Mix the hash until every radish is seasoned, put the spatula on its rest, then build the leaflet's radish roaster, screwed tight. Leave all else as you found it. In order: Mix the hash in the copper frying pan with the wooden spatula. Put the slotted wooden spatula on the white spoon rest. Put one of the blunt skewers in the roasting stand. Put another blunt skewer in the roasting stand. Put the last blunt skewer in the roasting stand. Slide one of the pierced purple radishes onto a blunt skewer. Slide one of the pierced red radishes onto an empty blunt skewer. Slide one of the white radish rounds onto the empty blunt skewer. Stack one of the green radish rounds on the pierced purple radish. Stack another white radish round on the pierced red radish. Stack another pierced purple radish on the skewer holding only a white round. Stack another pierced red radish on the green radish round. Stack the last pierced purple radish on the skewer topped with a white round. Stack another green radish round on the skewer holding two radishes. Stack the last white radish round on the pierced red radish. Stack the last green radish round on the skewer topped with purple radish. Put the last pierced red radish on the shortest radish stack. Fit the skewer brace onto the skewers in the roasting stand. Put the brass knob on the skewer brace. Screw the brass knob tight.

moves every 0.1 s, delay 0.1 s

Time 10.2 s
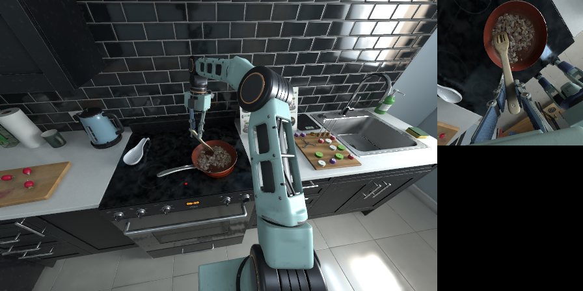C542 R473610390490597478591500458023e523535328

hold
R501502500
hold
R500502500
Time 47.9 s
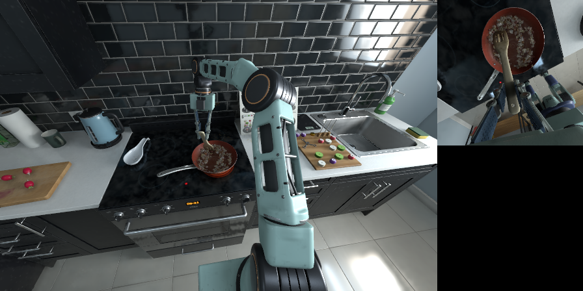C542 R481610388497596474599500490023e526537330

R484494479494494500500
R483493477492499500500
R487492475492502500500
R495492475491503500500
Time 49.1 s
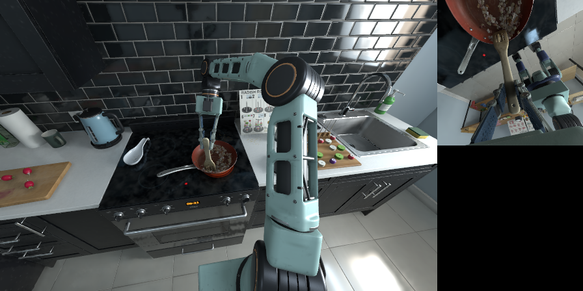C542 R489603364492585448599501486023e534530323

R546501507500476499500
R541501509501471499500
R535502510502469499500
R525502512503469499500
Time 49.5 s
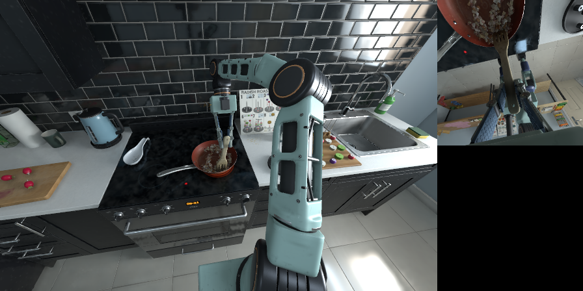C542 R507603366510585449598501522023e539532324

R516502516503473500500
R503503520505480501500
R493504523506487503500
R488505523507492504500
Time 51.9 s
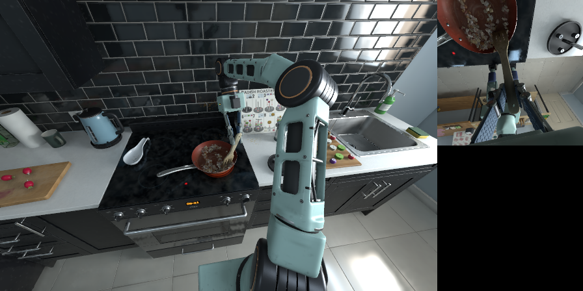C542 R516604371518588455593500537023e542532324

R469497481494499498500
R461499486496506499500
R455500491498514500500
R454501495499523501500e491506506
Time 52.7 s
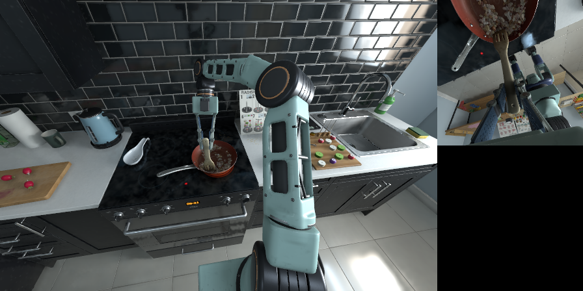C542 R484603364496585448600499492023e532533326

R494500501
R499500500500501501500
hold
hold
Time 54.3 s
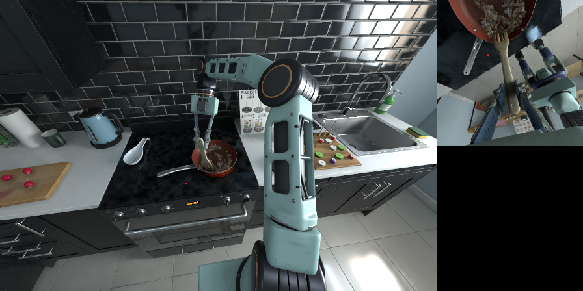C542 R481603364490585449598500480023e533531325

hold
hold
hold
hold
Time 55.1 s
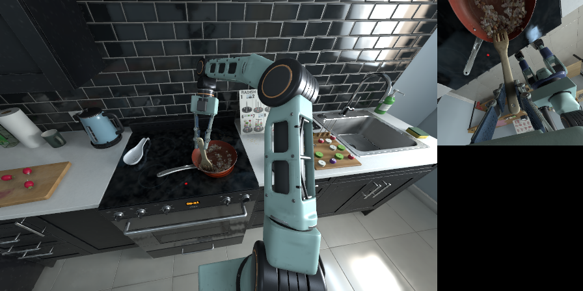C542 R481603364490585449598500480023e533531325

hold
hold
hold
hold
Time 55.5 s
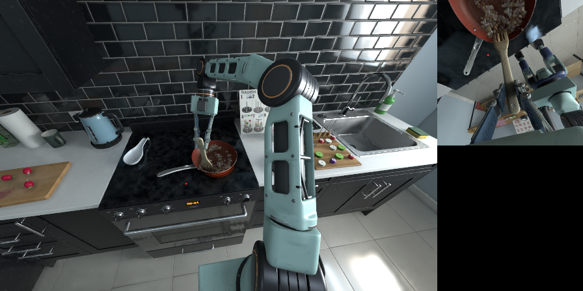C542 R481603364490585449598500480023e533531325

hold
hold
hold
hold
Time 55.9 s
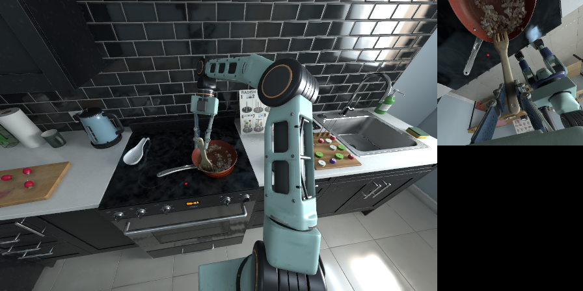C542 R481603364490585449598500480023e533531325

hold
R500500502500501500500
R499502510502506500500
R499504519504511500500
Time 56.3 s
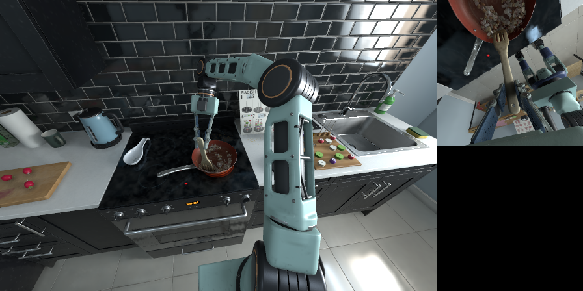C542 R481603365489586449598500478023e533531325

R502505525506511499500
R504505526507509498500
R505506525507506497500
R506506526508504497500
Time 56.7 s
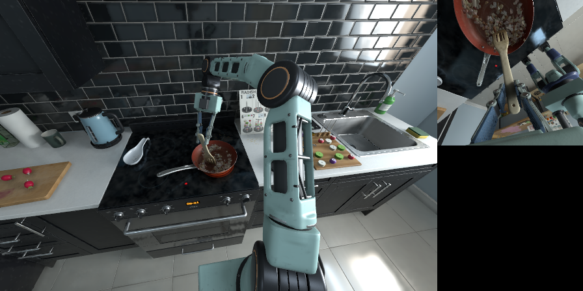C542 R482606375484590459593500464023e533532326

R507506526508502497500
R507507525508501497500
R504508524507498497500
R499508521507494497500
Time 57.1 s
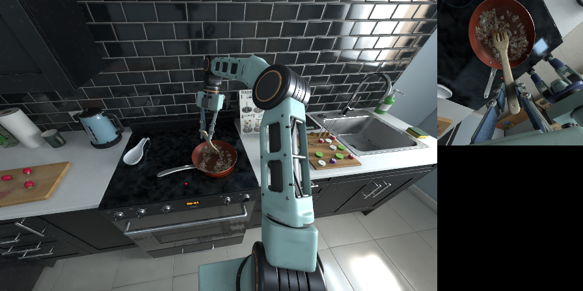C542 R485609386487594469592500461023e531535327

R490506511506489498500
R484502498503484500500
R488499490501478500500e493502502
R496498487499476500500
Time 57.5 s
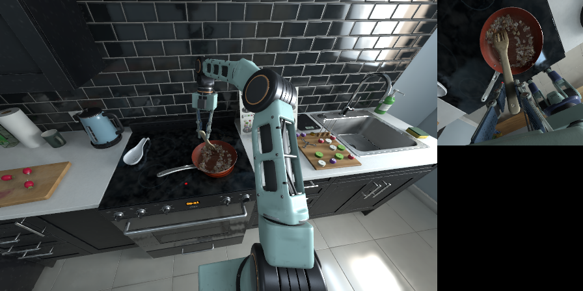C542 R481611389494596473598500480023e526537330

R492496482496484501500
R484494478494494501500
R482493476492499500500
R487492475492501500500
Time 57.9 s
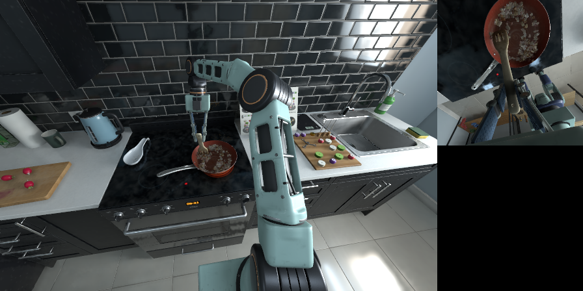C542 R476609381499594467600500499023e524537330

R495492476491503500500
R501492476491504500500
R507494478491507501500
R513494480491508501500
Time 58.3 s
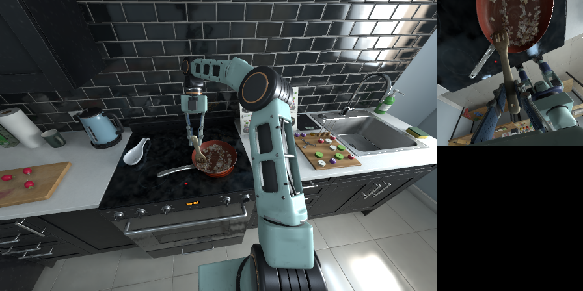C542 R474606371498590456600500495023e524536328

R521495483492507501500
R528497486493505501500
R536497491495501500500e523496495
R542498497496495500500
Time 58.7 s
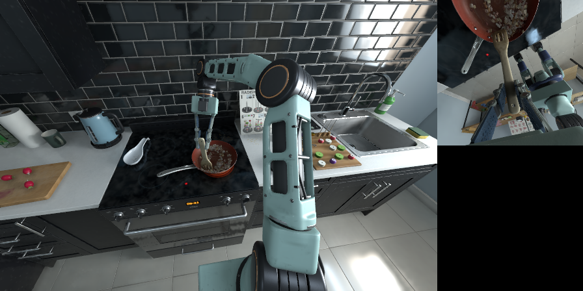C542 R484604364491585448599501485023e532531325

R546500504498485499500
R547502508500476499500
R541501509501471499500
R534501509502469499500
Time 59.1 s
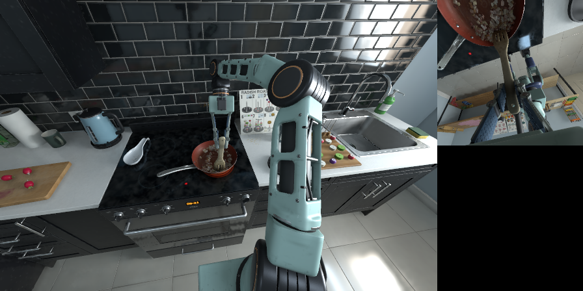C542 R504603365505584446599501511023e538532324

R524502512503470499500
R516502516504472500500
R503503520505480501500
R493505523506487503500e496506506
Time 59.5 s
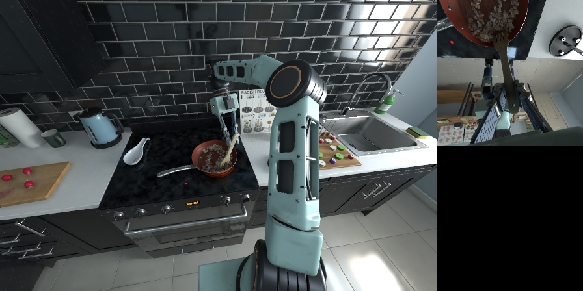C542 R513604371525586456587500550023e537532325

R488506524507492504500e496507507
R487506524507494505500e496507507
R486506524507496505500
R486506523506498504500
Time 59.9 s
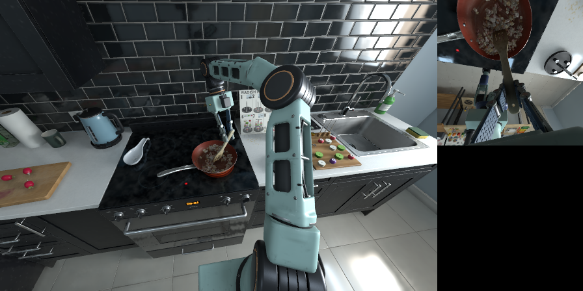C542 R508607381524591467580500560023e535535328

R487507523506499504500
R490508522507501505500
R497508519506507505500
R507506513505513503500
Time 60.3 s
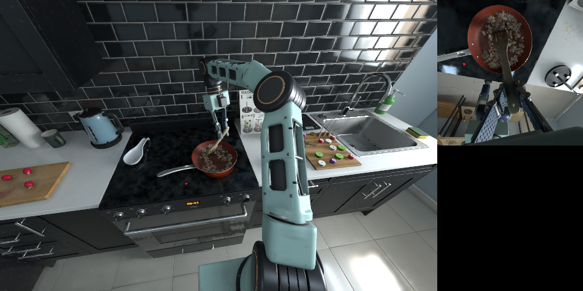C542 R503610391518595475580500559023e533539331

R512502504503518502500
R513499494500521500500
R514497488498519499500
R515496486496515499500
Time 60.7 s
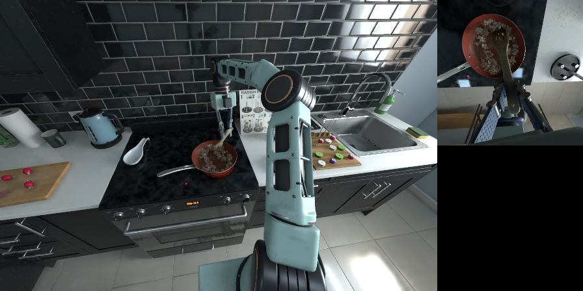C542 R508611391510596474594500535023e537538330

R518494484495508498500e512497495
R521493482493502498500e511498496
R518492480492498498500e507497496
R512492478492497497500
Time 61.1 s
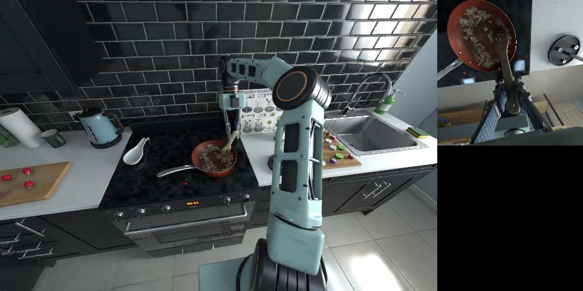C542 R516608384509593466597500526023e542536327

R506493477492495497500
R500493477491494497500
R493495477491492497500
R485496477493492497500
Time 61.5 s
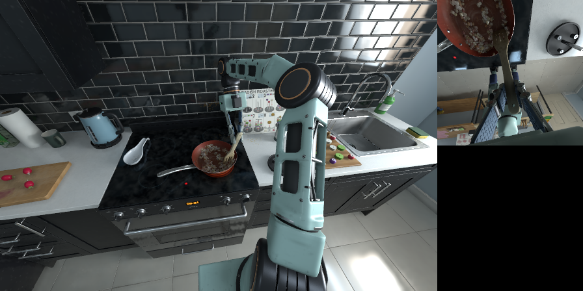C542 R518605374516588456594500534023e542533325

R476496478494495497500
R469496480494499498500
R461499487496506499500e486506507
R456500491498514500500
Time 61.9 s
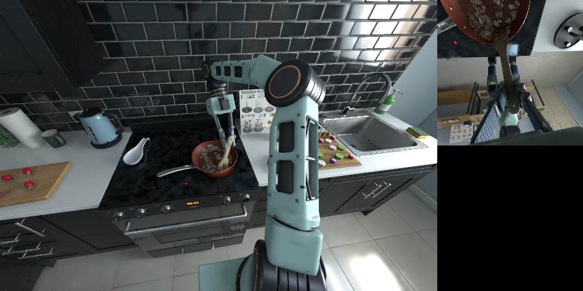C542 R507603366521584450592499538023e537532325

R455500495500523501500
R457501497501529502500
R462501500501533502500
R470500501501531501500
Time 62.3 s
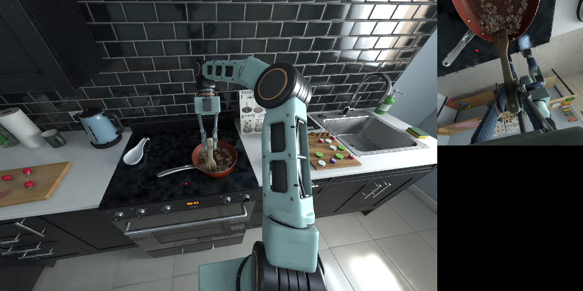C542 R487604364502584446600499503023e532534327

R484499502500520501500
R495499501
hold
hold
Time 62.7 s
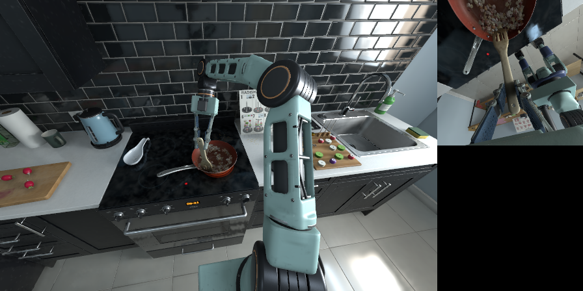C542 R481604364489584447598500480023e533532325

hold
hold
hold
hold
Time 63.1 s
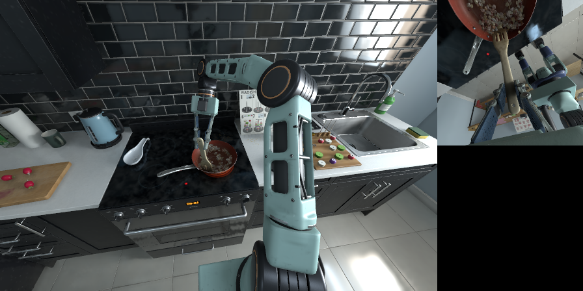C542 R481604364489584447598500480023e533532325

hold
R499502510503506499500
R499504520505512499500e504501501
R501504526507512499500e504503502
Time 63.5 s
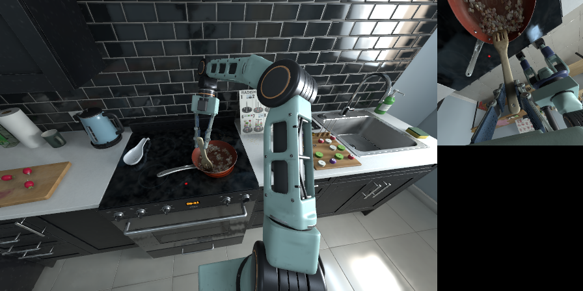C542 R481604367487586450597500474023e533532325

R505505527507509498500
R506505526507506497500
R506506526508504497500
R506507525508502497500
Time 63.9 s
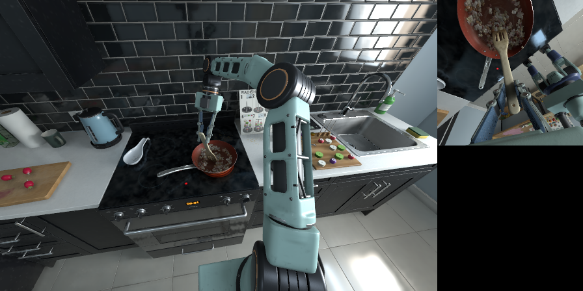C542 R483606378484591461593500463023e533534327

R507507525507501497500
R504508525508498497500
R499508522508494498500
R491505510506489498500
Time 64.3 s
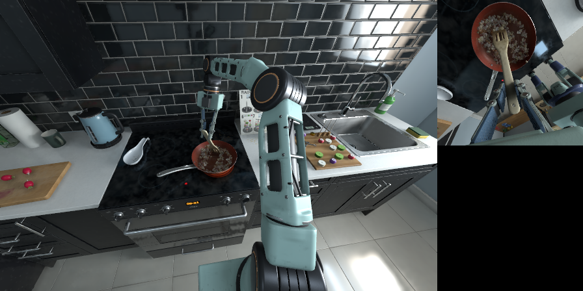C542 R485610389489595471593500464023e530536329

R484502498503484499500
R488499490501478500500
R495498486498476500500
R492496482496484500500
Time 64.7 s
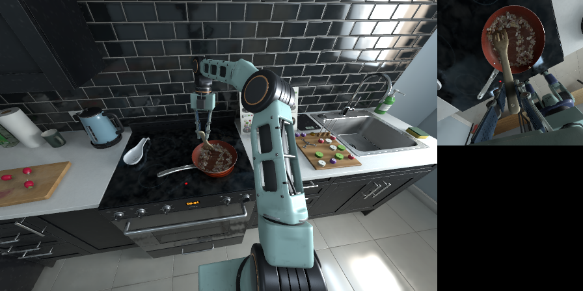C542 R481610388497596472599500490023e526538330

R484494479494494500500
R483492476493499500500
R487492475492502501500e501499500
R495493476491503501500
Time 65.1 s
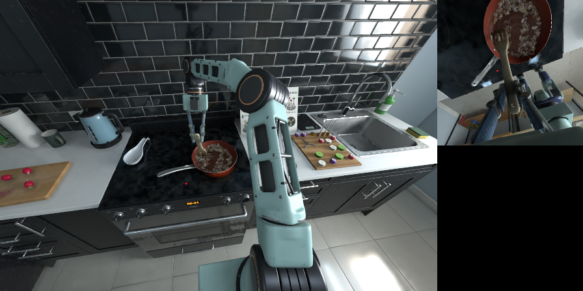C542 R475607378500593464600500499023e522537330

R501493476491504501500
R507493478491506500500
R513494479491508501500
R521495483492508501500
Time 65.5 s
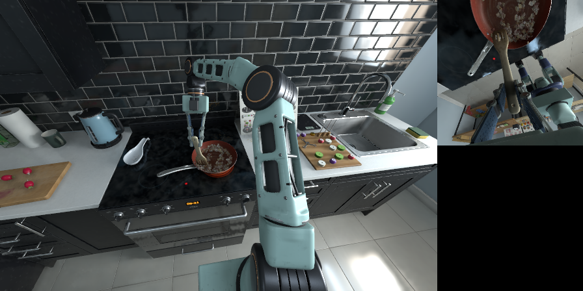C542 R476605368496588453600500492023e526535328

R528496486493506501500
R535497492495500500500
R541499498497494500500
R546501504499485499500e514504502
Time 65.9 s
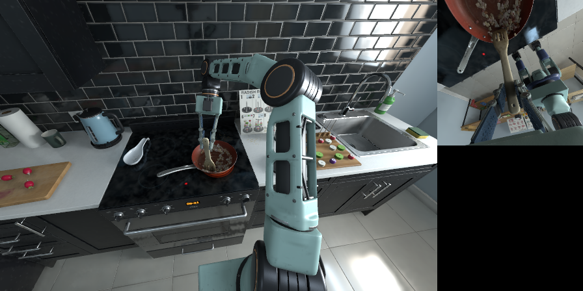C542 R489603363492584446599501487023e534531324

R547501508500477499500
R541501509501471499500
R534502510501469499500
R525502512502469499500
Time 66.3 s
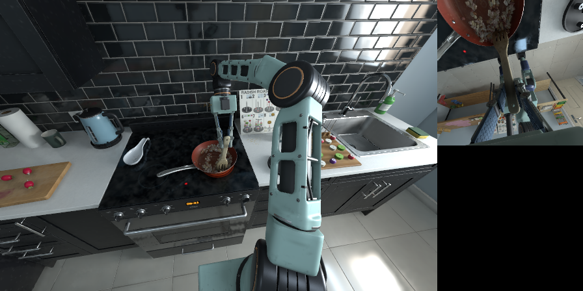C542 R508603366511584447598501522023e539533325

R515503516504473500500
R503504520505480501500
R493504523506487503500
R488506524507492504500
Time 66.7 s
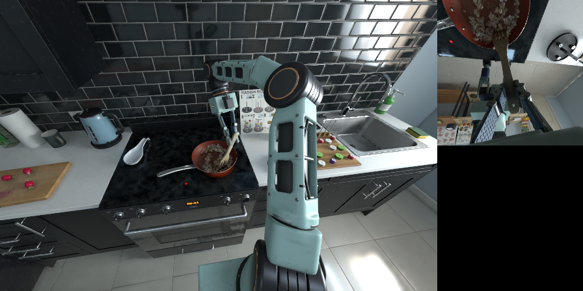C542 R513604374527587458584500554023e537533326

R487507524507494504500e497507506
R486506523507496505500e497508507
R486507524507498505500e496508507
R486508523507499505500
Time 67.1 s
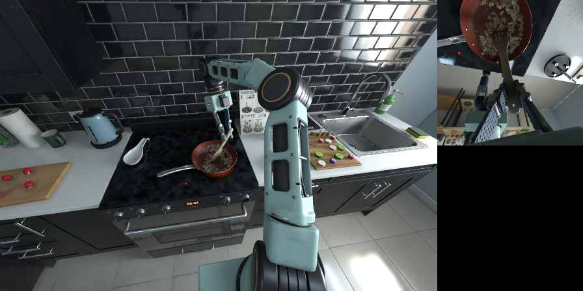C542 R507607384524592468580500560023e534537329

R489508522506501505500
R497507519506507504500
R506506514505513503500
R512504503503518502500
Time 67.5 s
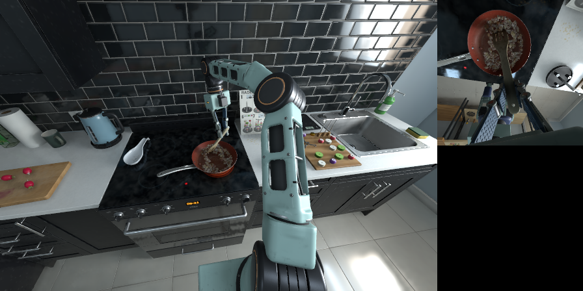C542 R504610392516596476583500555023e533540331

R514500494500521500500
R514497488497519499500
R515495486496515498500
R518494484494508498500
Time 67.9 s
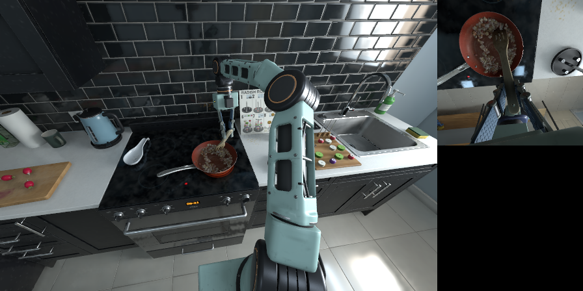C542 R510610390508596472595501530023e539538329

R521493482493502498500
R518493480492498498500
R513492478492497497500e506498497
R505493477492495497500
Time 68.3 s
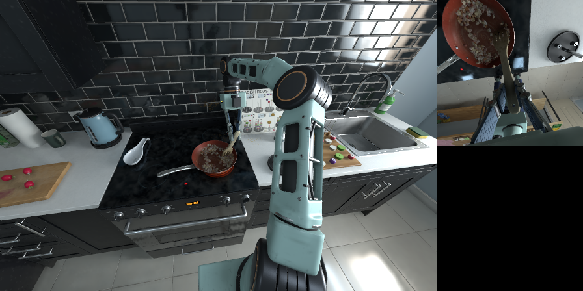C542 R518607381510592462596500527023e542535326

R500494477492494497500
R492494477492492497500
R486495478492492497500
R477496479493495498500
